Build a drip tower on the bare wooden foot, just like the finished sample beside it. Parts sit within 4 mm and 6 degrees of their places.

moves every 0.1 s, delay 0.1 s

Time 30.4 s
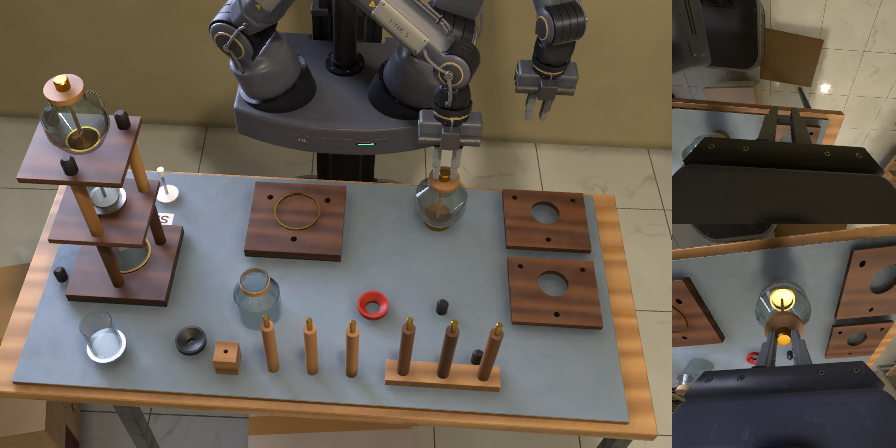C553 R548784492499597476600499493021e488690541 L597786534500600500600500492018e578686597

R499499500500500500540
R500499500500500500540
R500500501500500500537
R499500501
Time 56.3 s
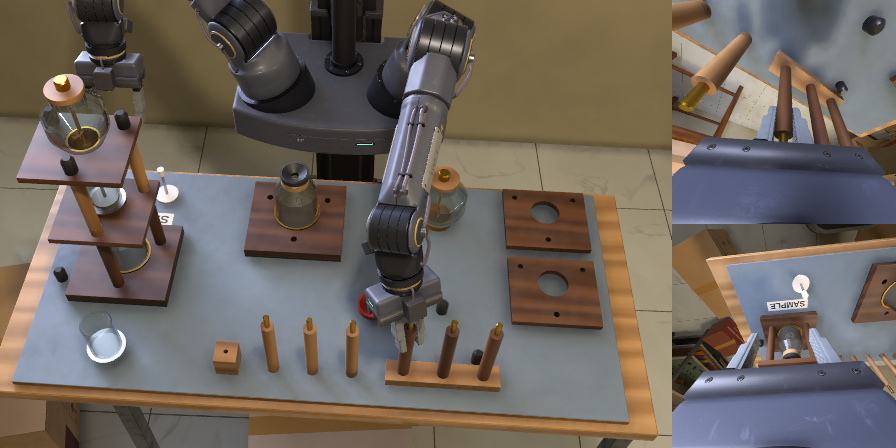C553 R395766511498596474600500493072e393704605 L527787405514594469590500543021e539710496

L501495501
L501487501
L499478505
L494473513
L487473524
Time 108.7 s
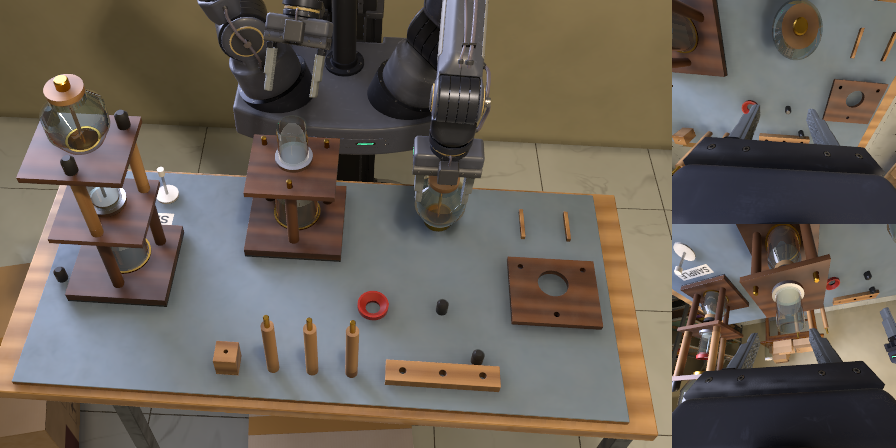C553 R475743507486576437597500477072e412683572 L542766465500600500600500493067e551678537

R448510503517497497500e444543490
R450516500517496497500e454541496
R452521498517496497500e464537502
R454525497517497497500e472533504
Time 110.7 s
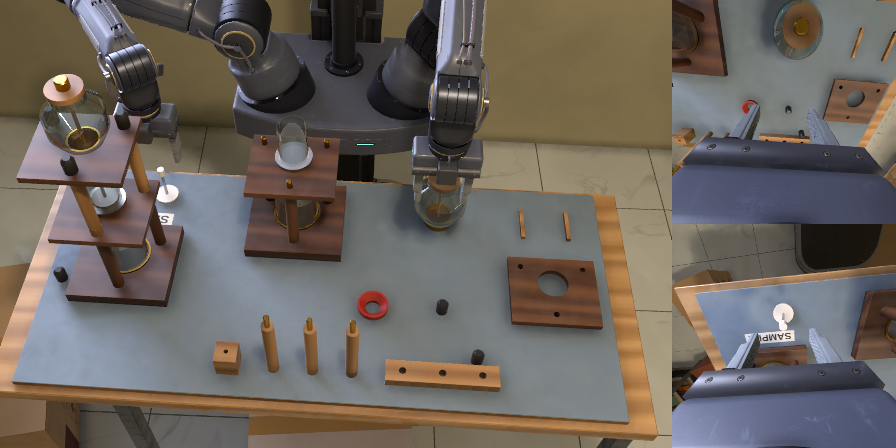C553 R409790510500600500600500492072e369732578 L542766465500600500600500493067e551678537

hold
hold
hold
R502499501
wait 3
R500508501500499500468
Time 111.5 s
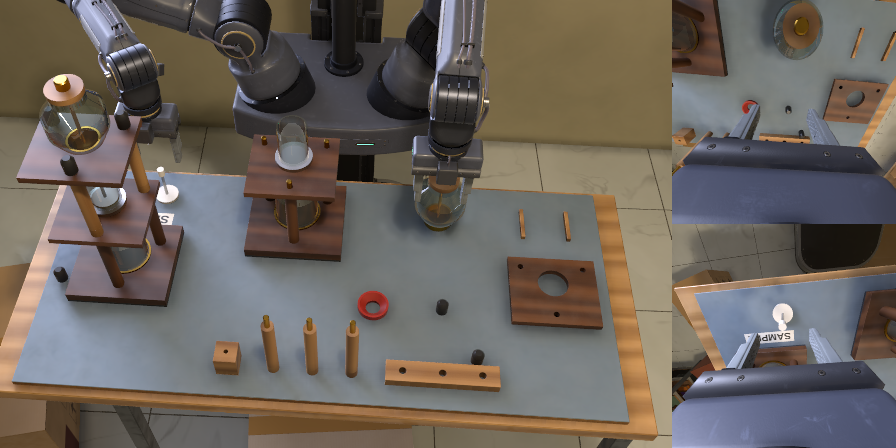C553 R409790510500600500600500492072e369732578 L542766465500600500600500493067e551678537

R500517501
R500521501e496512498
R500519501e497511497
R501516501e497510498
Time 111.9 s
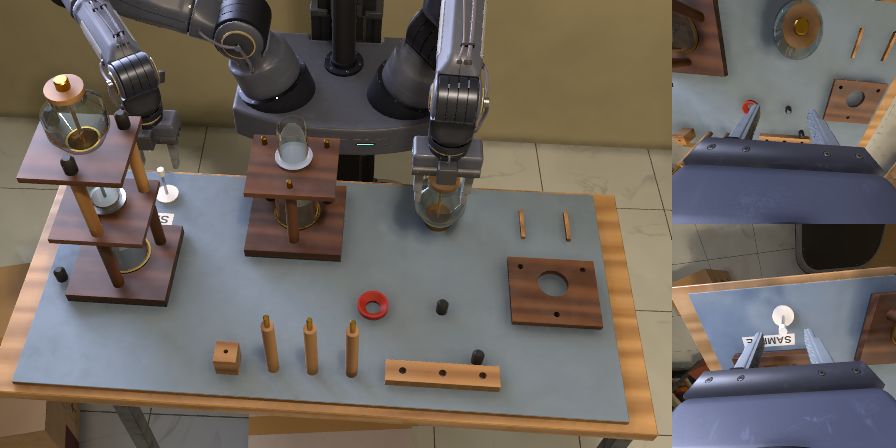C553 R409796510500600500600500493043e368736577 L542766465500600500600500493067e551678537

R501512501e498507498
R501506501e499504499
Re500502499
hold
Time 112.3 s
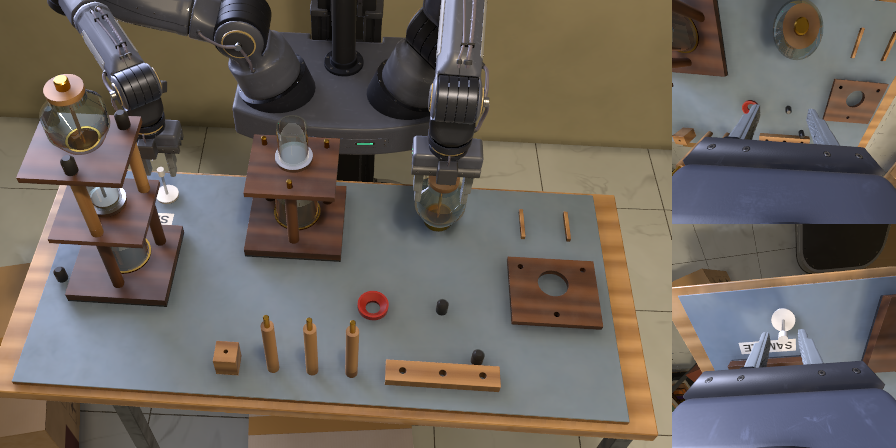C553 R409801510500600500600500493040e367738577 L542766465500600500600500493067e551678537

hold
R501499501500500501460
hold
hold
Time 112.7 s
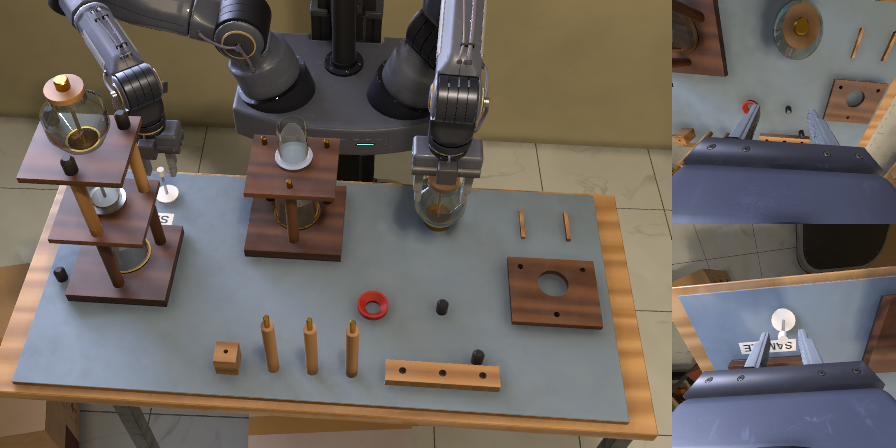C553 R409801510500600500600500493032e368738576 L542766465500600500600500493067e551678537

hold
hold
hold
R501498501
R501490501
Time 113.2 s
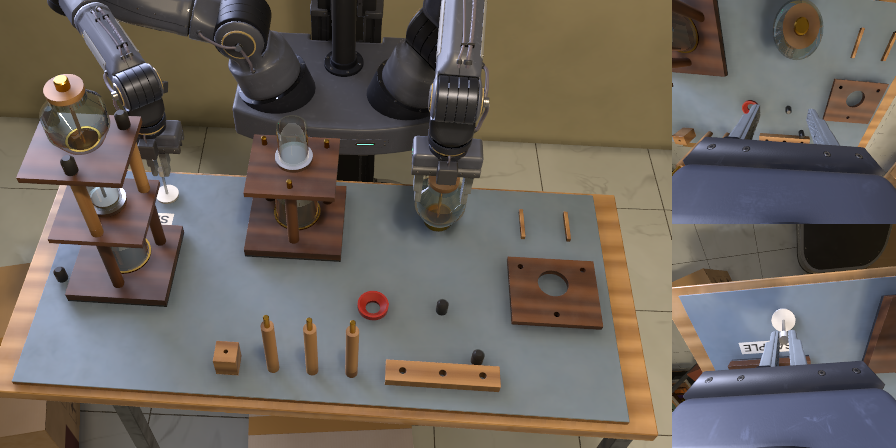C553 R409801510500600500600500493013e368738576 L542766465500600500600500493067e551678537

R502481501
R509470501
R517462503e506480495
R524456503e507477492
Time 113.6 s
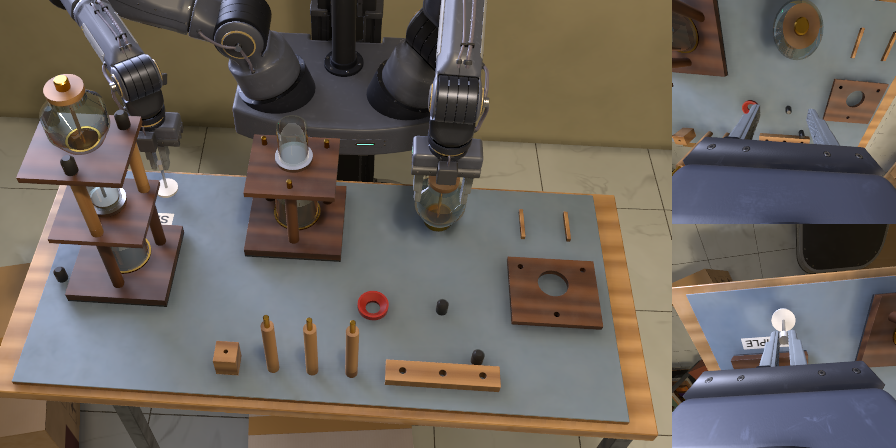C553 R411792511499600500600501493013e369731576 L542766465500600500600500493067e551678537

R527453503e509474490
R529452503e511472488
R529454503e512473488
R530453502e515471487
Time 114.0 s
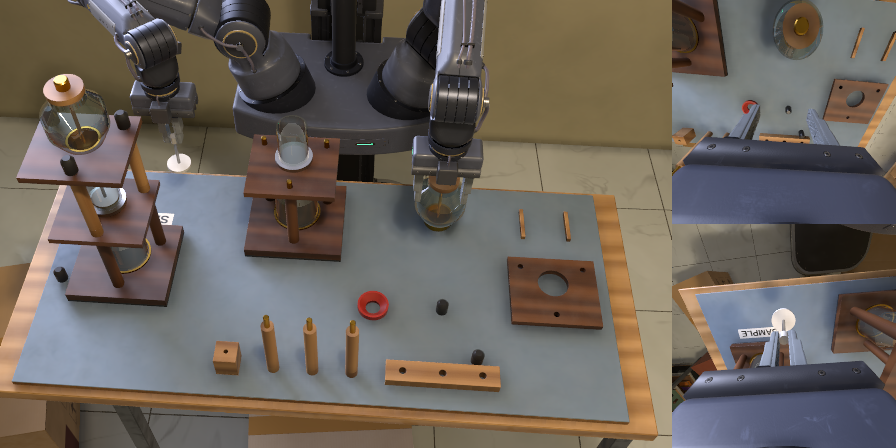C553 R422773512499600500600501493013e374720572 L542766465500600500600500493067e551678537

R530454501
R531454500e526460495
R533455499e530459497
R534457497e532462495
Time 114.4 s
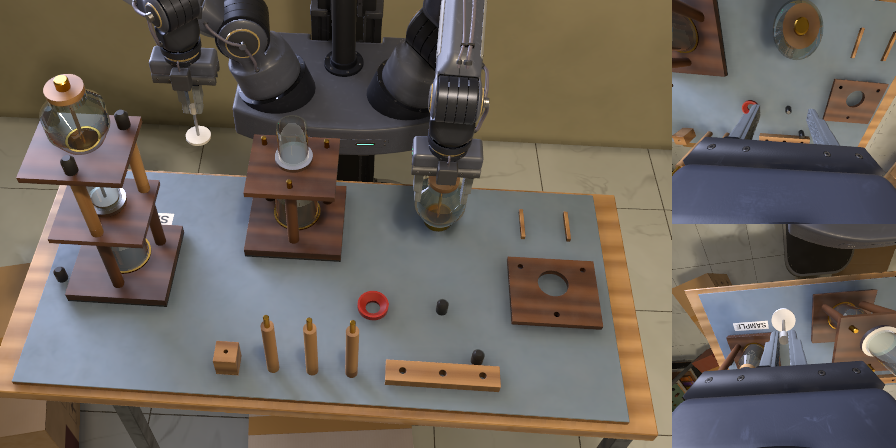C553 R432756512499600500600501493013e381709569 L542766465500600500600500493067e551678537

R535457496e539460500
R536458494e550455508
R538461492e561455512
R538467489e572457515
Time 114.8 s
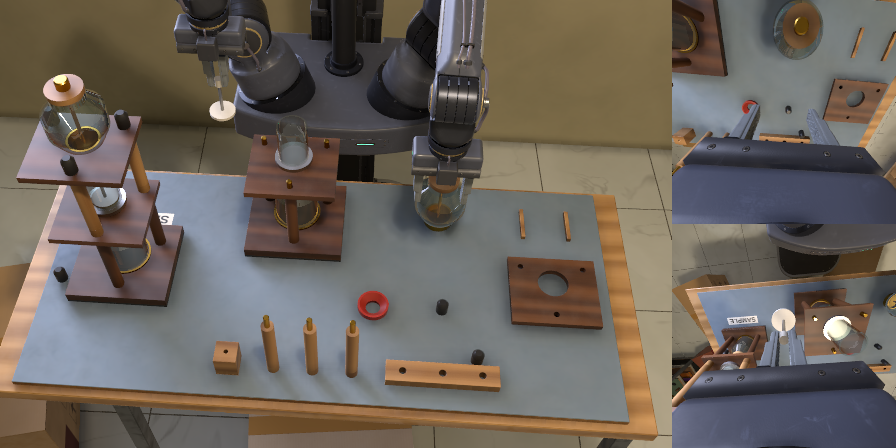C553 R449736510499600500600501493013e404687571 L542766465500600500600500493067e551678537

R539470486e586461517
R539478482499501499500e590471510
R539488479
R536496478
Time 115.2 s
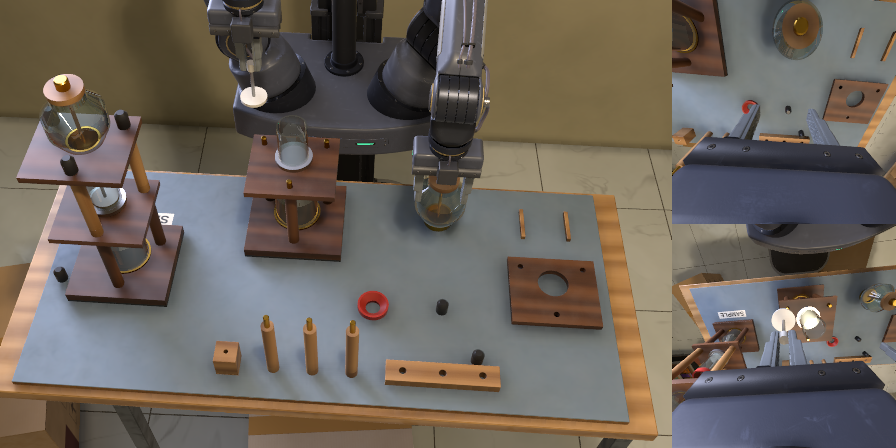C553 R463726504500600500600500493013e431676575 L542766465500600500600500493067e551678537

R529504481
R521508486
R513510492
R507509496
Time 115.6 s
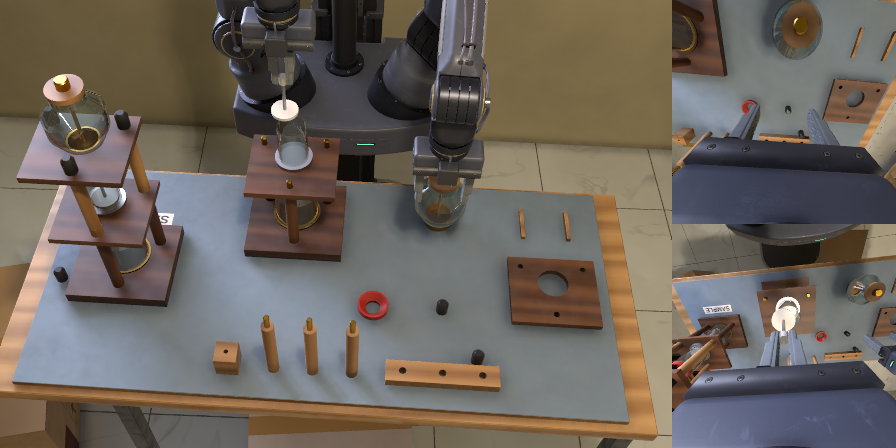C553 R475727496500600500600500492013e452674571 L542766465500600500600500493067e551678537

R502508499
R500505501
hold
hold
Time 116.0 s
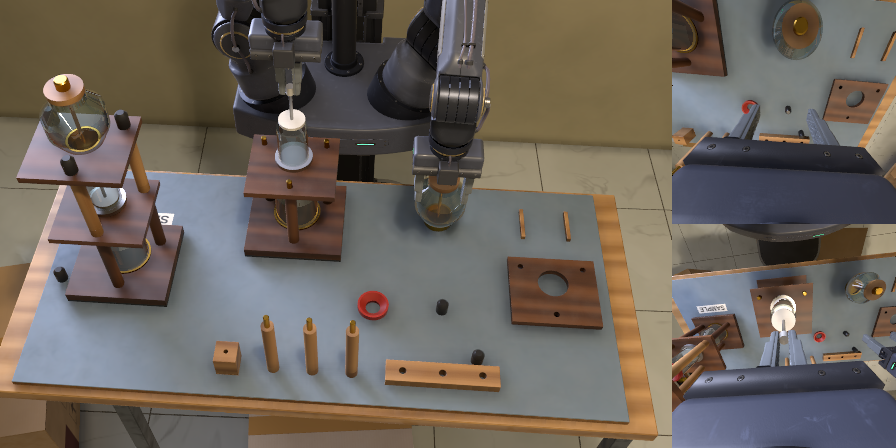C553 R477730494500600500600500492013e454674569 L542766465500600500600500493067e551678538

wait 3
R499500502
hold
hold
R499499501
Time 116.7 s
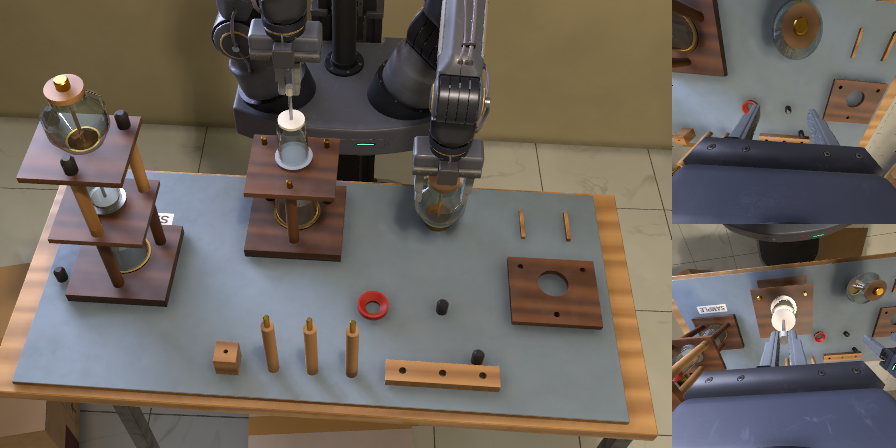C553 R477731495500600500600500492013e453674570 L542766465500600500600500493067e551678537

hold
hold
R500502501
R500504500
R500505500
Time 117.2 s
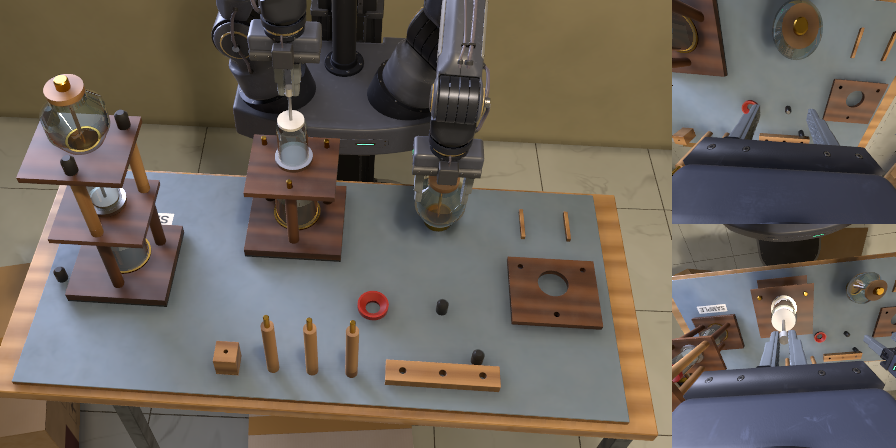C553 R477732495500600500600500492013e454674570 L542766465500600500600500493067e551678537

R500505501
R500505502
R500504502
R500508501
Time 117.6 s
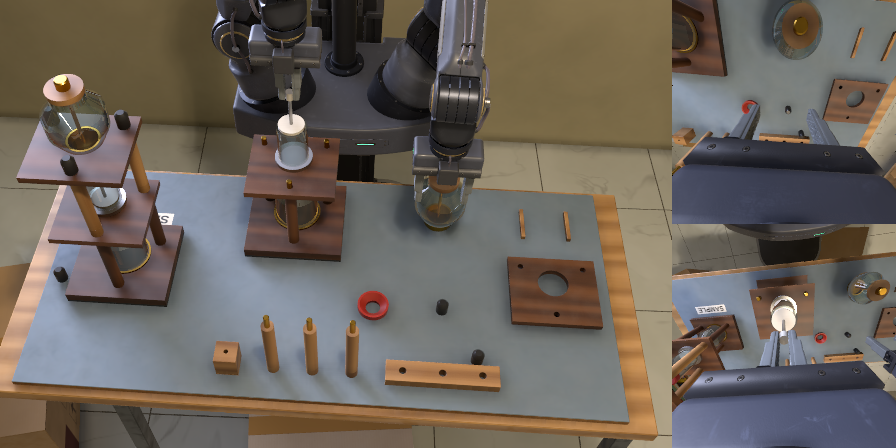C553 R477734495500600500600500492013e454674570 L542766465500600500600500493067e551678537

R500513501
R500520501
R500524501
R499526501e507500498
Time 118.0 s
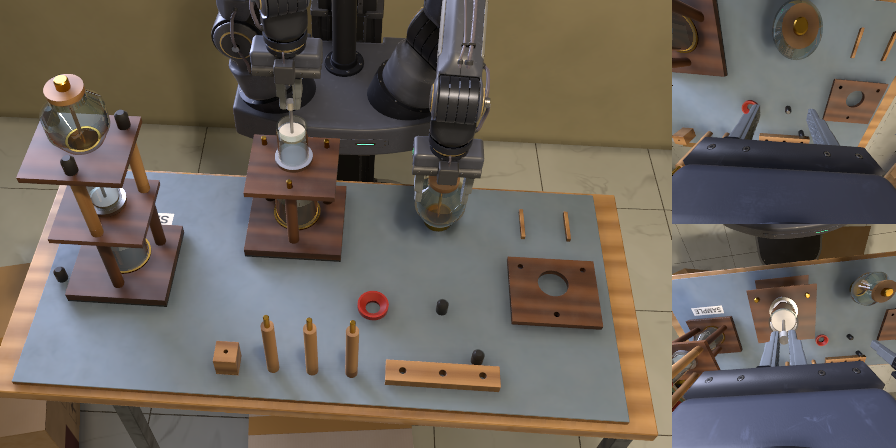C553 R477742494500600500600500492013e454674569 L542766465500600500600500493067e551678537

R499525501
R500522501
R500519501
R500511501
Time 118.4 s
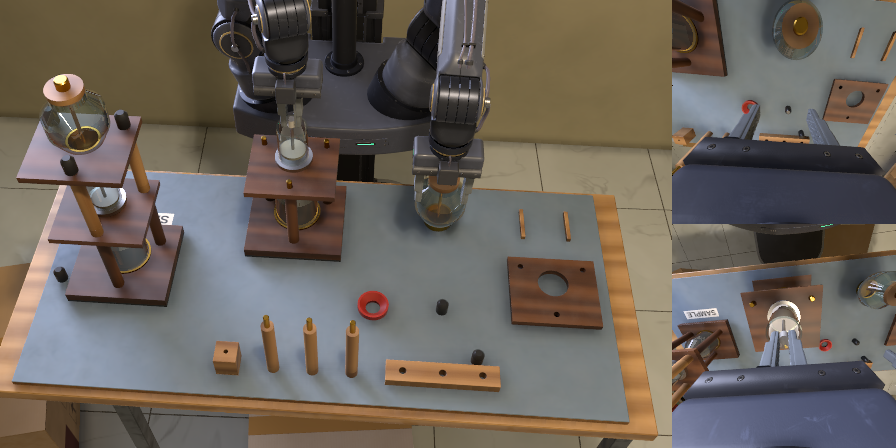C553 R477751494500600500600500492013e457674568 L542766465500600500600500493067e551678537

hold
R500500502
hold
R499500501500500500510 L500499501500500500516
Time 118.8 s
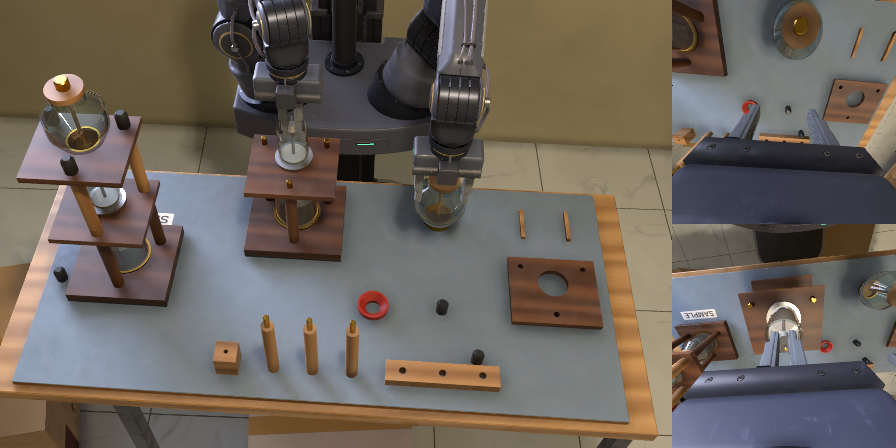C553 R477752495500600500600500492013e457674568 L542766465500600500600500493067e551678537

hold
R500500501
hold
hold
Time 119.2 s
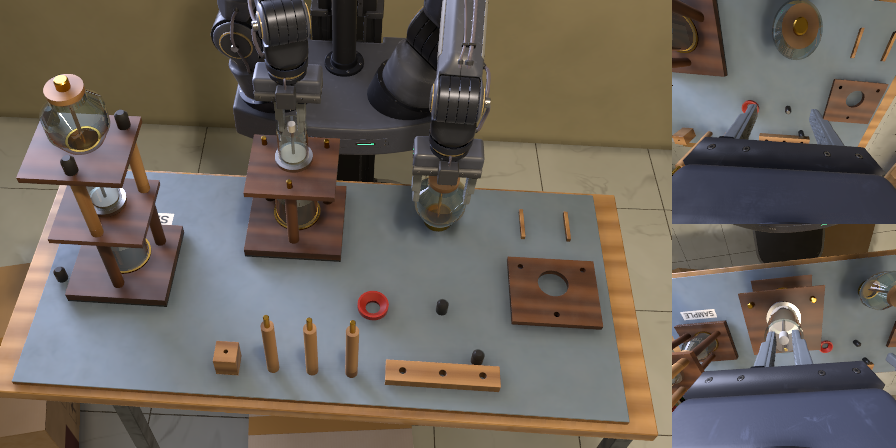C553 R477753494500600500600500492023e457674568 L542766465500600500600500493083e551678537

hold
R499498501 L499500500
R500488501 L494505495
R499475501 L486513487
R490468504 L478521480
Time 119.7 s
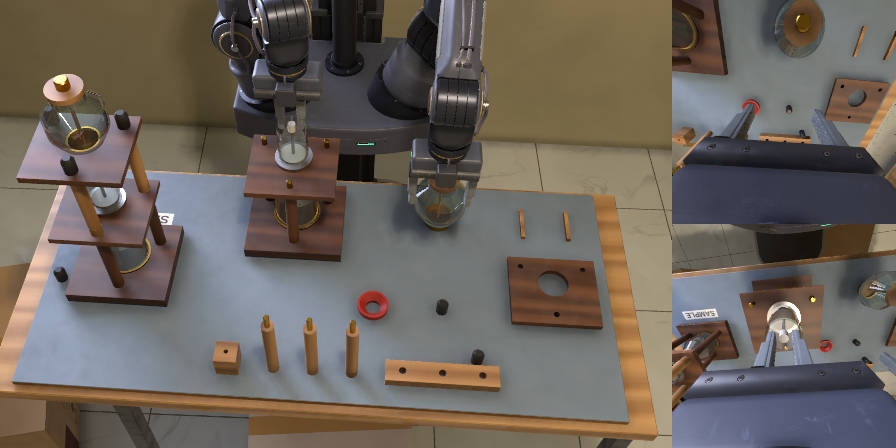C553 R477748495500600500600500492023e455674569 L540768462500600500600500493083e549679534

R477471507 L473527476
R463482512 L471531476
R454496516e455503513 L470533477
R452507519 L471534479
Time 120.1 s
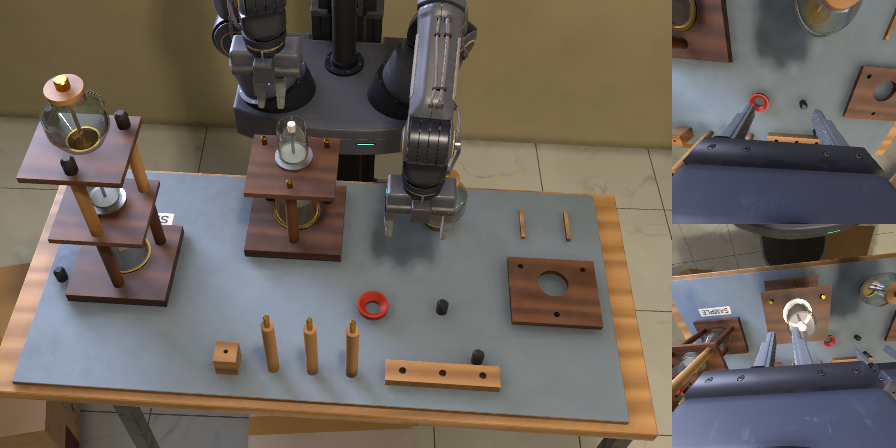C553 R464740498501600500600499492023e440674573 L528781452500600500600500493083e538687521

R455513520501499501500 L474534481
R457518522e411530499 L476533483
R459522523 L479531484
R460524526 L482529487
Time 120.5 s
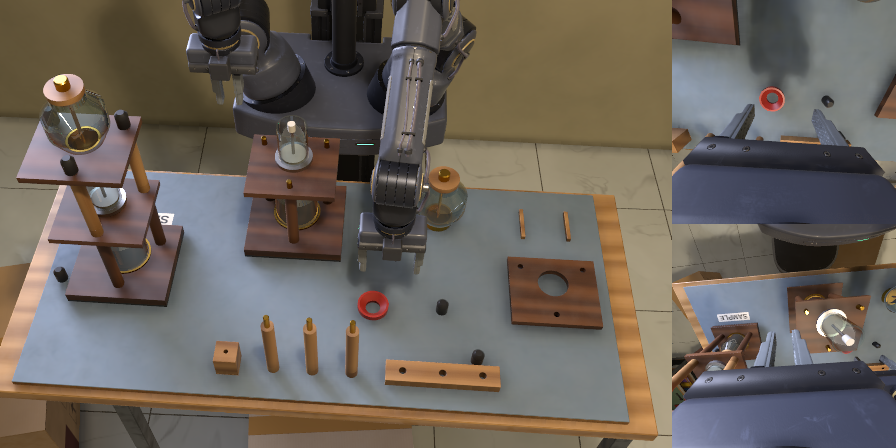C553 R445748506500600500600500493023e406686574 L518795444500600500600500493083e530696511

R463527528 L487526490
R467527531e455541522 L492522494
R470526533e463541526 L497518497
R473522532e471538528 L500511500
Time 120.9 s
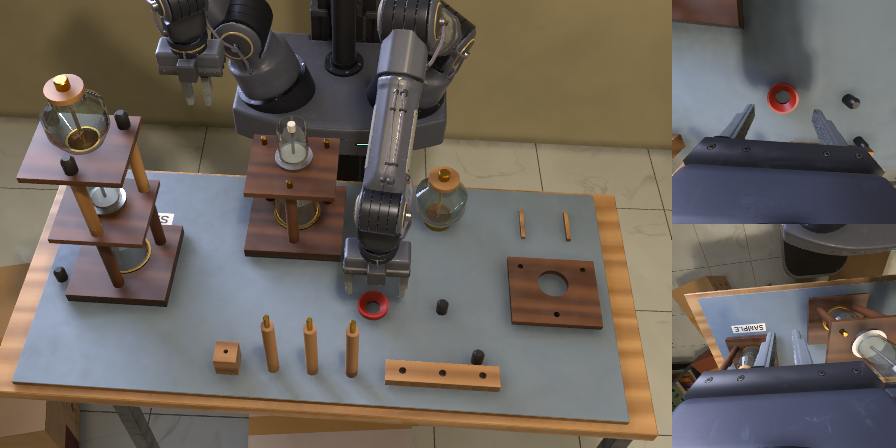C553 R431759518500600500600500493023e386703582 L514805441500600500600500493083e526703505

R477518529e480533528 L502505501
R482513524e486527524
R486509519
R491505512500500500500
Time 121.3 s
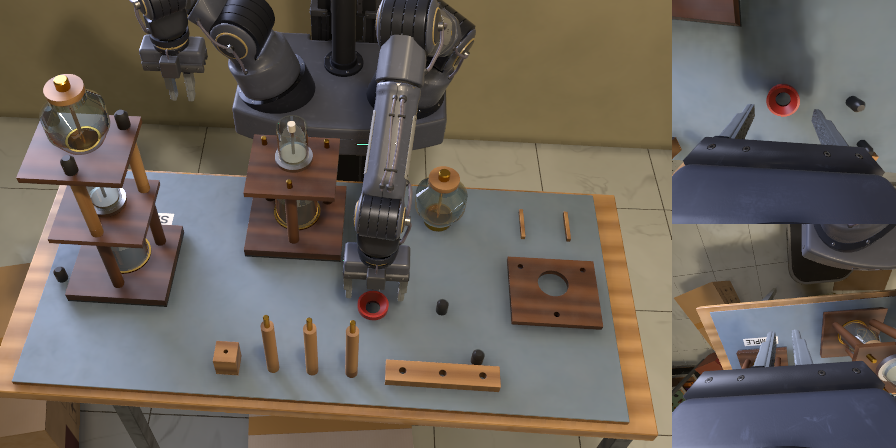C553 R422765528500600500600500493023e379716592 L514806441500600500600500493083e526703505

R497502506
hold
R501499501
hold
hold
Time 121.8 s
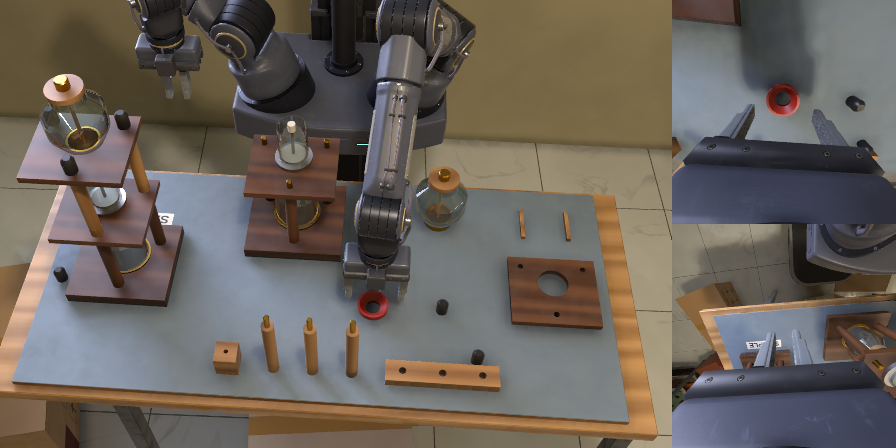C553 R421766529500600500600500493023e379717594 L514806441500600500600500493083e526703505

hold
R502499500
L502499501
hold
hold
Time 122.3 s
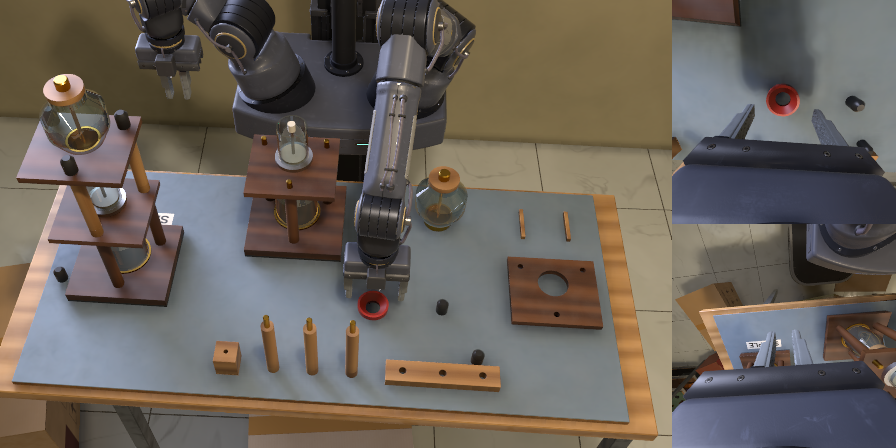C553 R421766529500600500600500493023e379717594 L514806441500600500600500493083e527703505

hold
L500508502
L499517502
L500522502
L500520502
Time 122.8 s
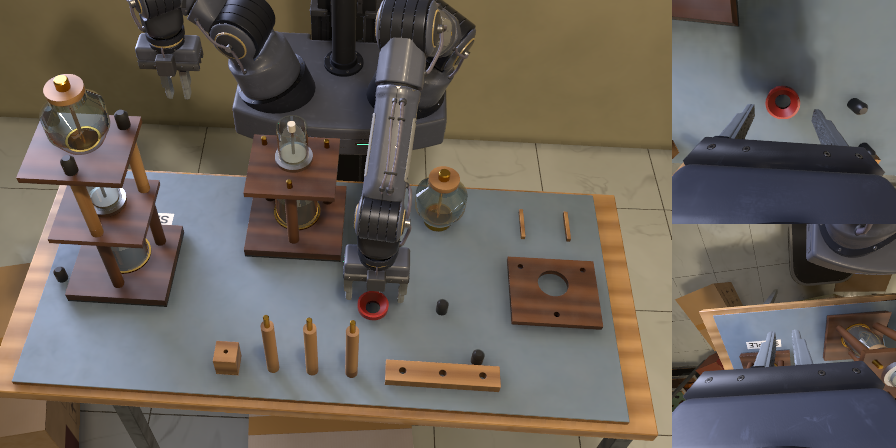C553 R421766529500600500600500493023e379717594 L514811441500600500600500493083e526706503

L501516501
L501512501
L501507501
hold
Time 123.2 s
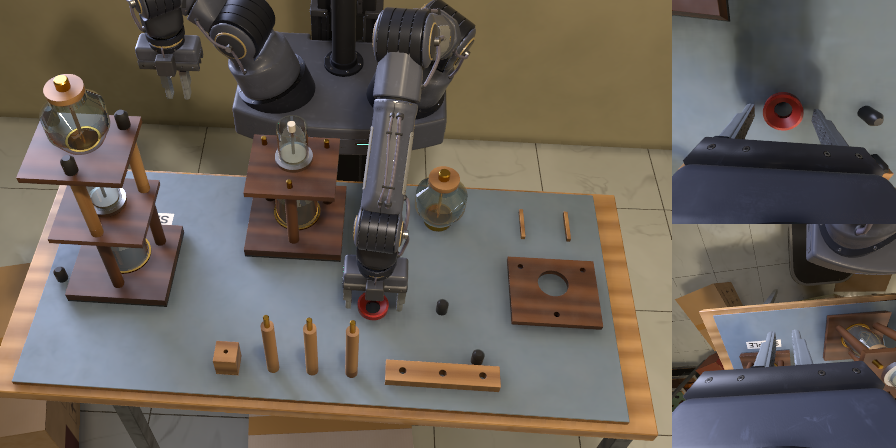C553 R421766529500600500600500493023e379717594 L514817441500600500600500493083e525708501

hold
hold
L501499500500500500460
L501499500500500500460
L501500501500500500460
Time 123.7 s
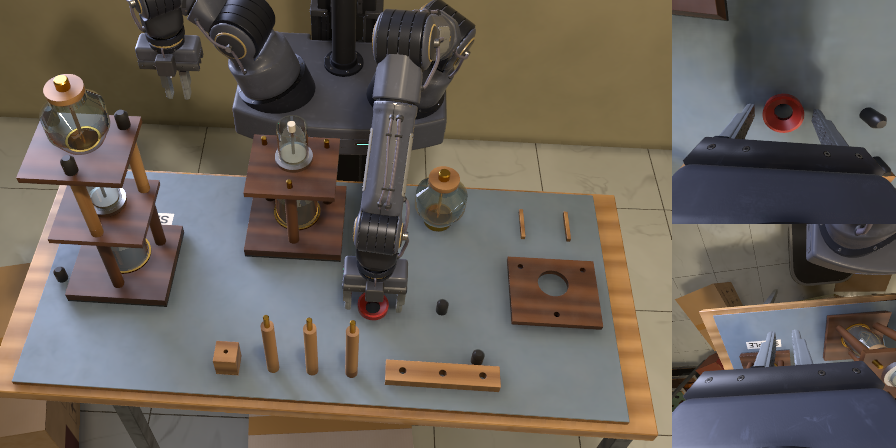C553 R421766529500600500600500493023e379717594 L514817441500600500600500493082e525709501

L501500501500500500460
L501499501500500500460
L501499501500500500490
L501498501500500501490
